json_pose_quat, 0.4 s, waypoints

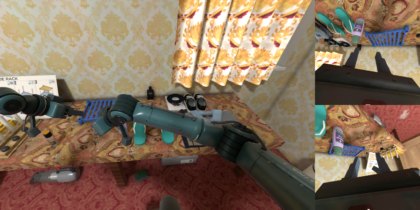R 442 243 272, 33 62 -72, -88 47 1, 46. L 499 384 287, 66 -22 -72, 32 95 0, 46. Base. Camera 116 7 634, 80 6 -60, 8 -100 0
{"right": {"position": [0.442, 0.243, 0.272], "rotation": [0.322, -0.474, 0.796, 0.196], "gripper": 0.046}, "left": {"position": [0.499, 0.384, 0.287], "rotation": [0.371, 0.150, 0.914, -0.061], "gripper": 0.046}, "base": [0.000, 0.000, 0.000]}

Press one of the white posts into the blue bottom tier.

{"base": [0.005, 0.009, 0.008]}
